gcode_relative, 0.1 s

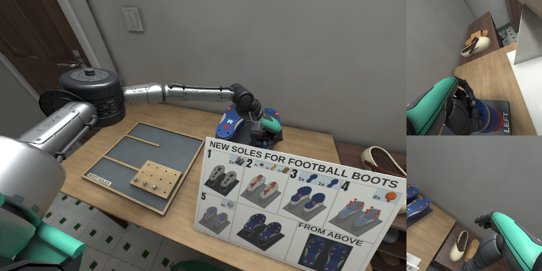R 481 -335 551, 0 0 -100, 100 0 0, 96, tips 15 -12 123, 21 106 124, 4 106 125, -13 107 122, -28 104 102. L 539 -29 132, 0 0 -100, -42 91 0, 7, tips 17 -30 107, 19 -62 108, 6 -44 65, -10 -40 58, -22 -40 53. Base. Head 20 39. Camera 128 29 554, 66 27 -71, 34 -94 -4

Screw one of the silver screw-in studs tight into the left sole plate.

T2 G91 G1 X0.0 Y0.0 Z0.0 A0.1 B0.0 C8.0 S15.6
T2 M100 (thumb) -0.1 0.9 -0.7
T2 M100 (index) -0.9 -1.6 0.0
T2 M100 (middle) 0.0 0.0 3.0
T2 M100 (ring) 0.0 0.0 2.0
T2 M100 (little) 0.0 0.0 1.0
